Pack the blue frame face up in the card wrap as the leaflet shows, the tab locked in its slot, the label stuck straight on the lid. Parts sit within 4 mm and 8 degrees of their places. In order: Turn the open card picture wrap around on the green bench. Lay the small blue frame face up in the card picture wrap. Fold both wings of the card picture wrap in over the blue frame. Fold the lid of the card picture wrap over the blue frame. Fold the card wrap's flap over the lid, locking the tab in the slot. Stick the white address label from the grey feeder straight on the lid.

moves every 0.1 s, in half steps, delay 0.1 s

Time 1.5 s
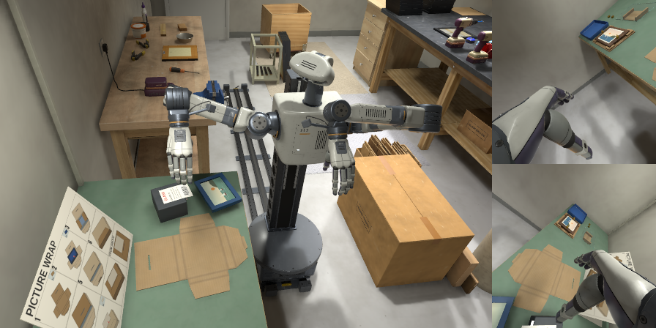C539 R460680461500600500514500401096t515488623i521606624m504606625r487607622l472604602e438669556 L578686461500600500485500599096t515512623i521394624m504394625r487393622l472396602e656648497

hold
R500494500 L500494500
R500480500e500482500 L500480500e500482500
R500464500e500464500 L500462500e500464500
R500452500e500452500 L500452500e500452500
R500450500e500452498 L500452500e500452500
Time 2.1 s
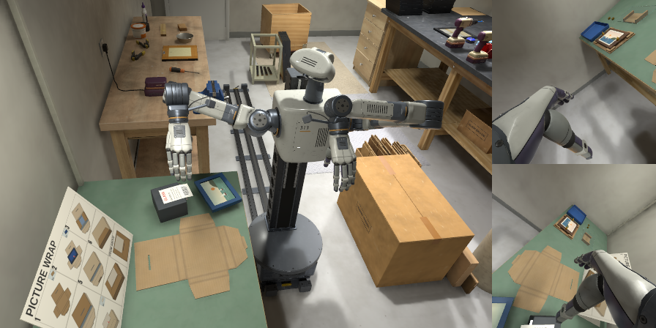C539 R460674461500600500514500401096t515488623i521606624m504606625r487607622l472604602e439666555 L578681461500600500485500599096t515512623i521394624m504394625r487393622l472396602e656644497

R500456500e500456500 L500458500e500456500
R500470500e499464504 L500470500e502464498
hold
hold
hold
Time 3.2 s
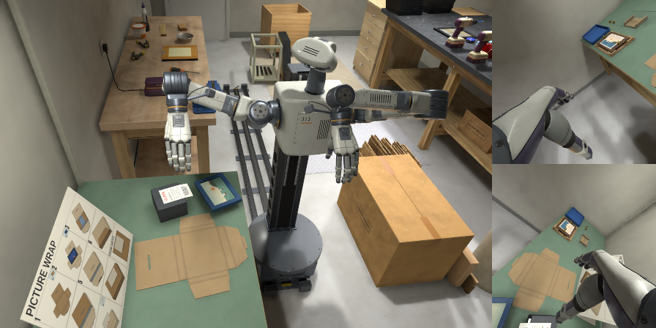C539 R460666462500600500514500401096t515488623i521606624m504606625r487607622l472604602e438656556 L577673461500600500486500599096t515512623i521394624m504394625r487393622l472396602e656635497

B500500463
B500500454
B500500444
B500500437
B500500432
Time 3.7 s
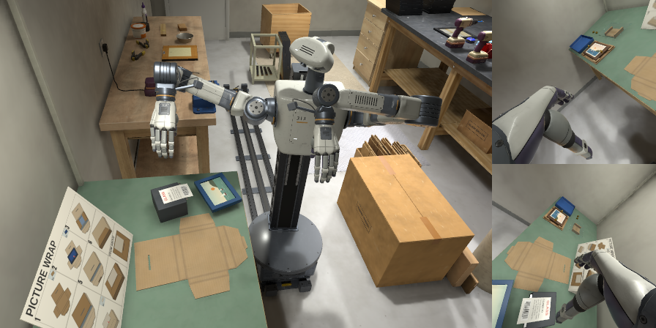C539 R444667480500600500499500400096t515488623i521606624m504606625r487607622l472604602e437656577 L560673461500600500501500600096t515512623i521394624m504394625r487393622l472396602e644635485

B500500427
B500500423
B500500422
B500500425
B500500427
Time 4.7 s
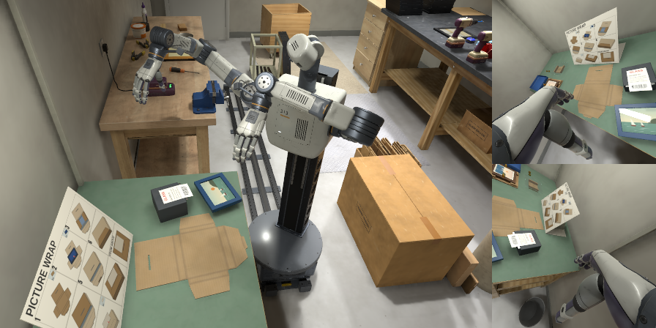C539 R414667559500600500448500415096t515488623i521606624m504606625r487607622l472604602e458656646 L505673484500600500552500586096t515512623i521394624m504394625r487393622l472396602e589635461

B500500475
B500500487
hold
hold
hold
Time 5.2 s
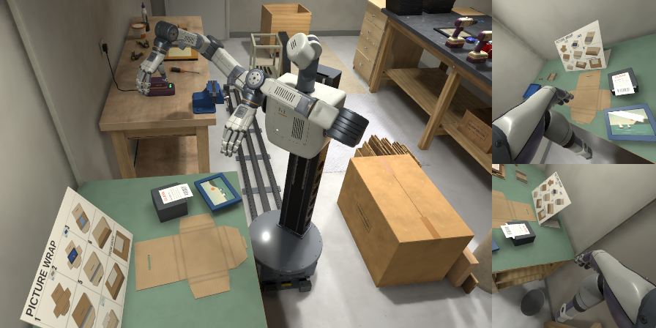C539 R414667572500600500441500419096t515488623i521606624m504606625r487607622l472604602e464656655 L497673490500600500559500581096t515512623i521394624m504394625r487393622l472396602e579635461

hold
hold
hold
L500502502504500501500
L499508506508500499500
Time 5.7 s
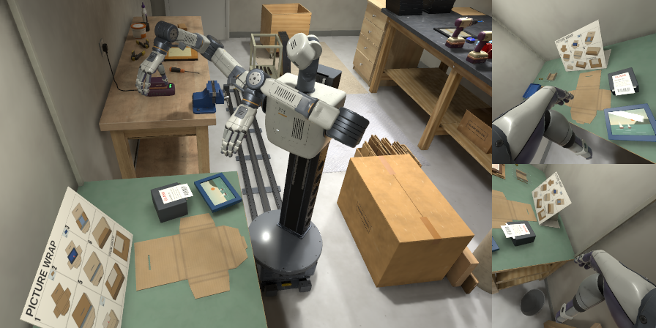C539 R414667572500600500441500419096t515488623i521606624m504606625r487607622l472604602e464656655 L498673489500600500559500581096t515512623i521394624m504394625r487393622l472396602e579635460

L496514510517500497500e499508496
L495518515525500496500e499510494
L493522521531498497500e500516490
L492524527539496498500e498522486
L491524531547494496500e499528484
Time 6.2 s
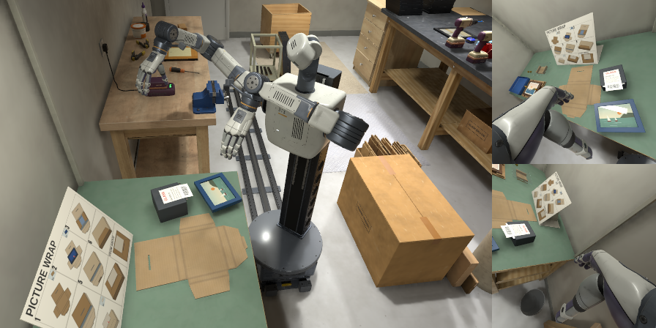C539 R414667572500600500441500419096t515488623i521606624m504606625r487607622l472604602e464656655 L497677493502599517558485580096t515512623i521394624m504394625r487393622l472396602e579637459

L490520537553494497500e499532482
L487514542559492496500e499536482
L483506544567488497500e501538480
L479496541574484496500e504542478
L474482536580480497500e502548478
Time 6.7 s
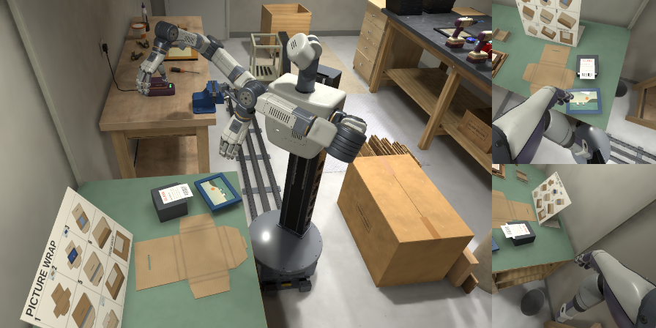C539 R414667572500600500441500419096t515488623i521606624m504606625r487607622l472604602e464656655 L494681505502579561552447567096t515512623i521394624m504394625r487393622l472396602e579646454

L465468529586476496500e504552478
L457456515592472495500e504556478
L450446494594466493500e507558479
L444438469599462492500e509562479
L437436439601458490500e511566482
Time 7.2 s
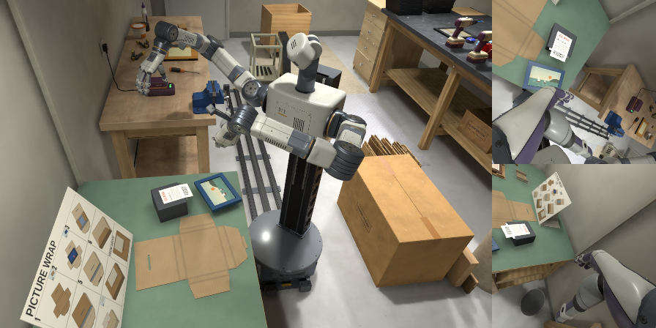C539 R414667572500600500441500419096t515488623i521606624m504606625r487607622l472604602e464656655 L484670512485515598538410520096t515512623i521394624m504394625r487393622l472396602e579659449

L432440408603454488500e511566484
L431454377604450485500e512568486
L432472345606446481500e514568488
L439498316607446479500e518568491
L450524297607446477500e517566493
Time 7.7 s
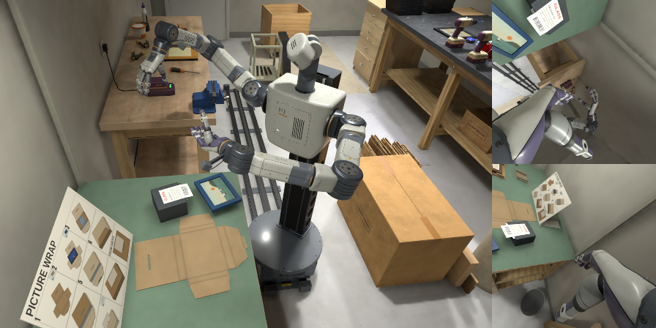C539 R414667572500600500441500419096t515488623i521606624m504606625r487607622l472604602e464656655 L465653486446441561534419452096t515512623i521394624m504394625r487393622l472396602e582675445

L458544286607446477500e512566498
L468558288607448477500e504560503
L475562295609450479500e493544505
L480564312608454483500e482538509
L482570335609460487500e467532513
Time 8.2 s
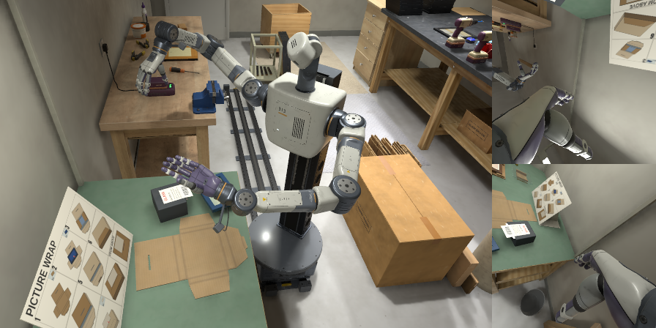C539 R414666572500600500441500419096t515488623i521606624m504606625r487607622l472604602e464656655 L454664429426441467554476419096t515512623i521394624m504394625r487393622l472396602e583689445

L487578358611466490500e463526516
L492590385609470491500e463526518
L496602412607476493500
L496608441602482494500
L496608463598486496500
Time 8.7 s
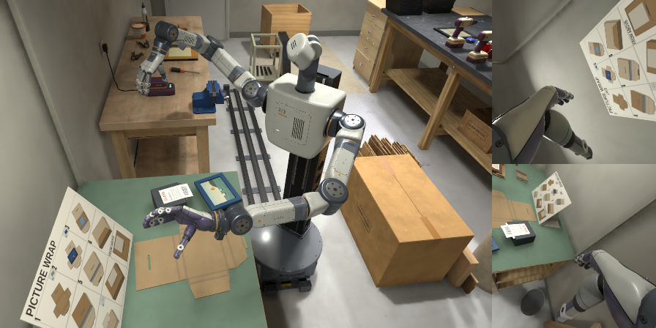C539 R414667572500600500441500419096t515488623i521606624m504606625r487607622l472604602e464657654 L452688393440508420576538447096t515512623i521394624m504394625r487393622l472396602e575695449

L495602483592488497500e464522522
L494596501585492500500e468524523
L493588515577494500500
L495572519567496501500
L496562524559498501500
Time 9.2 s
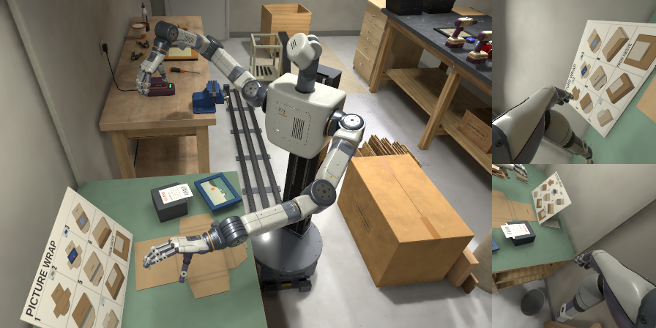C539 R414667572500600500441500419096t515488623i521606624m504606625r487607622l472604602e464657655 L451716391447565446579561496096t515512623i521394624m504394625r487393622l472396602e567700454

L495550528550500502500
L496540526542500501500
L495528519532500501500
L498518514522500502500
L498510510512500500500
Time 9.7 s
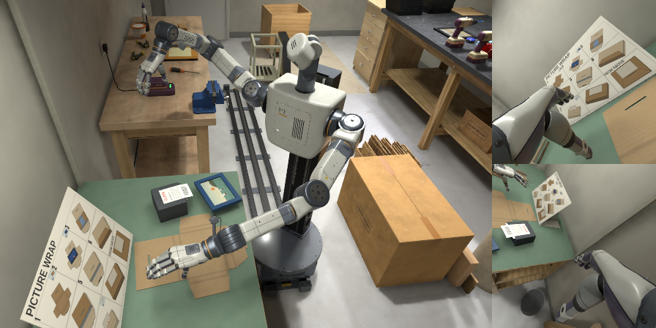C539 R414667572500600500441500419096t515488623i521606624m504606625r487607622l472604602e464657655 L450729398446581478579558522096t515512623i521394624m504394625r487393622l472396602e563703457

hold
L500502502502500500500
L500500500
hold
hold
